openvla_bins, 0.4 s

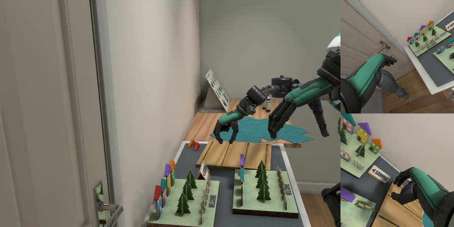R 227 110 1385, -1 93 36, -98 -8 20, 23, tips 15 27 124, 24 66 125, 7 66 125, -10 40 66, -21 39 60. L 308 44 815, 5 97 25, 98 0 -20, 96, tips 15 12 123, 21 -106 124, 4 -106 125, -13 -107 122, -28 -104 102. Base. Camera 621, -4 -97 -25

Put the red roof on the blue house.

108 125 197 142 131 130 64 128 128 128 128 128 128 128 128 128 128 128 128 128 128 128 128 128 128 128 128 128 255 128 128 128 128 128 128 128 128 128 128 128 128 128 128 128 128 128 128
